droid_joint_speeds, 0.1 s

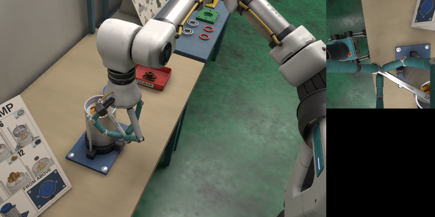R joints 121 31 -102 117 115 -78 122, 490 -20 947, -10 8 -99, 75 -65 -13, 10, tips 0 -11 166, 10 4 167, -12 5 167. Torso joints 264. Base. Camera 328 430 1573, 12 -69 -71, -95 -29 12

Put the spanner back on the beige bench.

[0.00, 0.00, 0.00, 0.00, 0.00, 0.00, 0.00, 1.00, 0.000, 0.000, 0.000, 0.000, 0.000, 0.000, 0.000, 0.000, 0.000, 0.000, 0.000, 0.000, 0.00]
